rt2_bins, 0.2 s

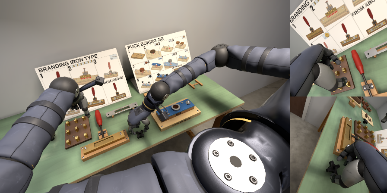R 398 230 923, -1 0 -100, 26 96 0, 22, tips 15 21 124, 15 73 125, 6 44 74, -10 40 66, -22 40 59. L 538 402 1033, 0 0 -100, -100 -5 0, 22, tips 15 -21 124, 15 -72 126, 6 -43 74, -10 -40 66, -22 -39 59. Base. Camera 45 340 1454, 68 -30 -67, -48 -88 -9

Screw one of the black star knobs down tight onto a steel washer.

0 128 128 119 128 128 128 211 129 131 128 128 125 129 128 128 128 128 128 128 128 128 128 128 128 128 128 128 128 198 128 128 128 128 128 128 128 128 128 128 128 128 128 128 128 128 128 128
